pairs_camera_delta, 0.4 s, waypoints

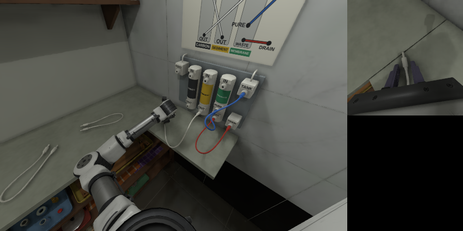R -70 24 787, -20 25 95, 93 -26 27, 30. Base. Head -19 41. Camera 554, 0 -75 -66

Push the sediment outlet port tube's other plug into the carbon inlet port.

position x=-3 y=-3 z=+10 rotation rx=+0.0 ry=+0.3 rz=+0.3 | head pan=-0.1 tilt=+0.1
